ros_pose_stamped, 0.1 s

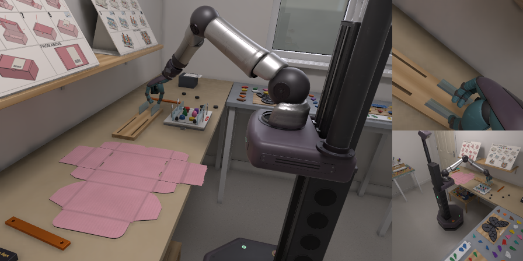R 606 -386 856, -1 0 -100, 100 -1 -1, 22, tips 15 28 124, 24 66 125, 6 65 125, -10 40 66, -21 39 60. Base. Camera 174 812 1294, 16 -89 -42, -97 -21 7
pose: {position: {x: 0.6063, y: -0.3856, z: 0.8556}, orientation: {x: -0.712, y: -0.702, z: 0.001, w: 0.003}}
gripper: {position: 0.0219}
thumb: {thumb_x: 0.0147, thumb_y: 0.0284, thumb_z: 0.1241}
index: {index_x: 0.0239, index_y: 0.0660, index_z: 0.1248}
middle: {middle_x: 0.0064, middle_y: 0.0645, middle_z: 0.1251}
ring: {ring_x: -0.0097, ring_y: 0.0399, ring_z: 0.0657}
little: {little_x: -0.0210, little_y: 0.0392, little_z: 0.0596}
base: {forward: 0.0000, left: 0.0000, turn_left: 0.000}

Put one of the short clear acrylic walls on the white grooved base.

pose: {position: {x: 0.6051, y: -0.3867, z: 0.8366}, orientation: {x: -0.712, y: -0.702, z: 0.000, w: 0.003}}
gripper: {position: 0.0158}
thumb: {thumb_x: 0.0147, thumb_y: 0.0314, thumb_z: 0.1241}
index: {index_x: 0.0239, index_y: 0.0636, index_z: 0.1248}
middle: {middle_x: 0.0064, middle_y: 0.0595, middle_z: 0.1251}
ring: {ring_x: -0.0098, ring_y: 0.0397, ring_z: 0.0656}
little: {little_x: -0.0214, little_y: 0.0392, little_z: 0.0590}
